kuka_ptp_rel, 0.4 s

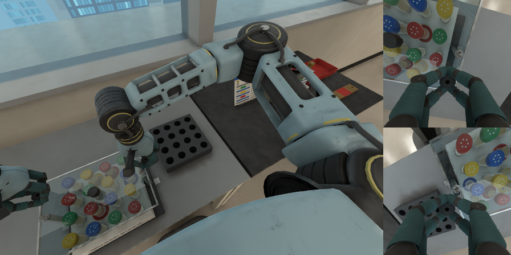R joints 99 19 -99 112 -85 81 -156, 357 3 180, 0 -1 -100, 38 93 -1, 0, tips 19 -4 130, 19 6 130, -19 10 130, -19 -10 131. L joints 108 75 -111 126 -89 84 152, 387 285 179, 1 0 -100, -22 98 -1, 0, tips 20 4 130, 19 -4 131, -19 -4 131, -19 6 131. Torso joints 741. Base. Camera 119 -31 612, 53 -27 -81, -45 -89 0

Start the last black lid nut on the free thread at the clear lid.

R: PTP_REL {A1 -0.64, A2 -2.89, A3 0.36, A4 -4.02, A5 0.19, A6 0.29, A7 -3.75}
R: SET_thumb({thumb_x 0.2, thumb_y -2.0, thumb_z 0.9})
R: SET_index({index_x 0.0, index_y 4.0, index_z 2.0})
R: SET_middle({middle_x 0.0, middle_y 3.5, middle_z 1.4})
R: SET_ring({ring_x 0.0, ring_y -2.9, ring_z 1.5})
L: PTP_REL {A1 -0.25, A2 4.99, A3 0.78, A4 1.34, A5 -0.76, A6 1.62, A7 6.76}
L: GRIP(0.3)
